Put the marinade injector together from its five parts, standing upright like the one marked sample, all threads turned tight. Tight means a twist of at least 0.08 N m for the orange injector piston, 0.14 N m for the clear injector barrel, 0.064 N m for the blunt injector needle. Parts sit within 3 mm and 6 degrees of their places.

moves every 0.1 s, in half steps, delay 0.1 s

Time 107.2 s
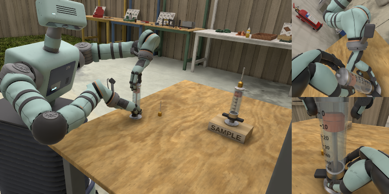C525 R498616463536572559585500448019t514518604i514561605m505538552e439587379 L498586464500600501525499597042t513488605i520434606m505434606e497562554

L497496500497398500500t500494500i500506500m500506500
L499496501497426500500t500499500i500506500m500504500
L499496501499456499500i500506500m500501499
L499496501499480499500t500498500i500501500m500502499
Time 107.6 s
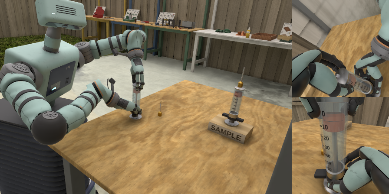C525 R498616463536572559585500448019t514518604i514561605m505538552e439587379 L498586464500600500455500589032t512484605i520440606m505439606e494549558

L499498501500494500500t501492498i499502499m500504498
Lt502486497i499505498m500507498
Lt502485497i499507498m500508498
L499496501500508500500t502482496i499509498m500510497
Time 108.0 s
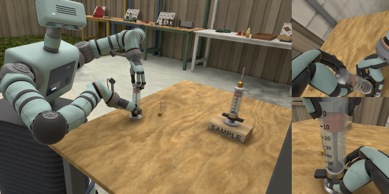C525 R498616463536572559586500448019t514518604i514561605m505538552e439587379 L498586464500600500447500585030t512483604i520441606m505440605e493547558

L499496501500524500500t502480495i499510498m499511497
L499498501500548500500t502479494i498511497m499512496
L499498501500580500500
L499498501500602500500
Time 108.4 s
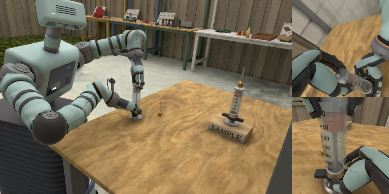C525 R498616463536572559585500448019t514518604i514561605m505538552e439587379 L498586464500600500464500593028t513482604i520442605m505441605e494551559

L499498501500610500500
L499498501500612500500
L497498500501612501500
L497498500501602501500t499487497i500507498m500507498
